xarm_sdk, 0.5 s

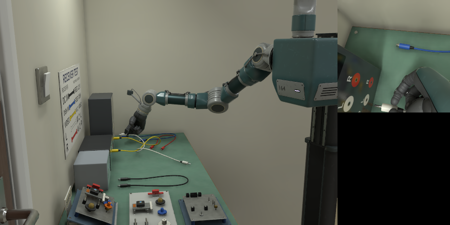R 534 -626 50, 70 29 -66, -21 -79 -58, 1, tips 16 35 107, 19 56 110, 6 46 61, -10 44 55, -22 43 50. Base. Camera 874 922 495, -34 -92 -21, -94 35 -1
arm.set_servo_cartesian([534.4, -625.6, 49.7, -138.5, -29.0, -38.4])
arm.set_gripper_position(7)
arm.move_thumb(15.8, 34.9, 106.9)
arm.move_index(18.7, 55.6, 109.9)
arm.move_middle(6.3, 45.7, 61.1)
arm.move_ring(-9.8, 43.9, 54.7)
arm.move_little(-22.3, 42.8, 49.5)
base.move(0.0, 0.0, 0.0)

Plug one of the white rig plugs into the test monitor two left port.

arm.set_servo_cartesian([542.7, -628.7, 44.0, -139.9, -26.2, -41.5])
arm.set_gripper_position(0)
arm.move_thumb(18.8, 49.1, 98.8)
arm.move_index(21.8, 40.6, 99.9)
arm.move_middle(6.3, 45.7, 62.1)
arm.move_ring(-10.8, 43.9, 54.7)
arm.move_little(-22.3, 41.8, 50.5)
base.move(0.1, 0.1, 0.0)
